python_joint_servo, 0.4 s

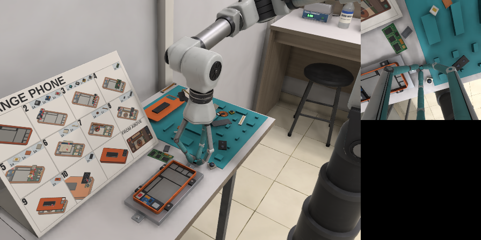R joints 69 17 -98 98 -113 80 46, 376 60 15, 0 0 -100, -79 -61 0, 13, tips 0 -13 200, 11 7 199, -11 6 199. Torso joints 436. Base. Camera 50 680 626, 43 -70 -56, -84 -54 3
arm.servo_j([1.203, 0.304, -1.704, 1.708, -1.974, 1.389, 0.807])
arm.gripper.move(0.013)
arm.move_thumb(0.000, -0.013, 0.200)
arm.move_index(0.011, 0.007, 0.199)
arm.move_middle(-0.011, 0.006, 0.199)
torso.move(0.436)
base.move(0.000, 0.000, 0.000)

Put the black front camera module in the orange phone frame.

arm.gripper.move(0.004)
arm.move_thumb(0.000, -0.009, 0.199)
arm.move_index(0.008, 0.004, 0.199)
arm.move_middle(-0.007, 0.004, 0.199)
